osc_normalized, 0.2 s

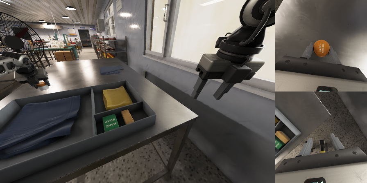R 413 -158 171, 20 3 -98, 12 -99 0, 60. L 532 689 75, 41 39 -82, 69 -72 0, 48. Base. Head 10 30. Camera 129 16 327, 85 15 -50, 17 -98 0

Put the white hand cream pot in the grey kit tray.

[0.000, 0.000, 0.000, 0.000, 0.000, 0.000, -0.09, -0.054, -0.100, 0.070, 0.003, -0.001, -0.050, 0.21, 0.000, 0.000, 0.000, 0.000, 0.000]
